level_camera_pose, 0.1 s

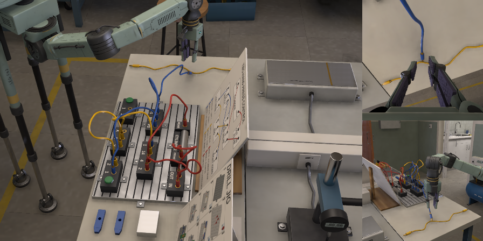R 17 1100 1563, -2 100 -4, -88 0 48, 28. Base. Camera 1199, -1 68 73, 100 2 0
R504775641498600496412500548028 B500500500

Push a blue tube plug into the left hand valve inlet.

R503782638493599486410500544029
